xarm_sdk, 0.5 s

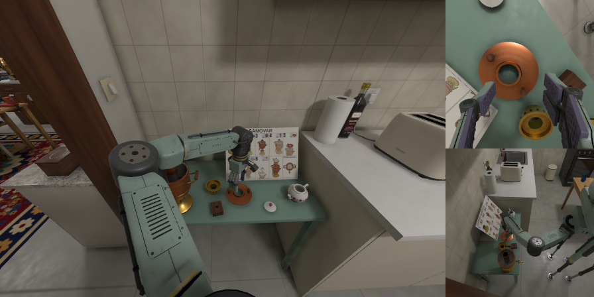R 736 -7 117, -3 -1 -100, -85 53 2, 68. Base. Camera 244 10 648, 82 9 -57, 11 -99 0
arm.set_servo_cartesian([735.8, -6.8, 116.9, 179.1, -1.5, -122.1])
arm.set_gripper_position(481)
base.move(0.0, 0.0, 0.0)

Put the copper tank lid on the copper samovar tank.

arm.set_servo_cartesian([755.8, -14.4, 99.7, 179.8, 0.0, -114.5])
